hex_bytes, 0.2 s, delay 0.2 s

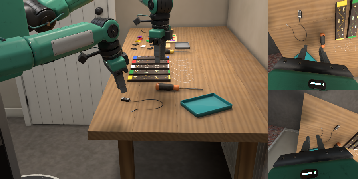R -57 402 906, 19 97 14, -37 -6 93, 24. L 88 374 1115, -1 100 0, 44 0 90, 43. Camera 541, -2 41 91, 100 4 0

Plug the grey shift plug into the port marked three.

7388B599480B7DF720D207E281787380180F787B5A
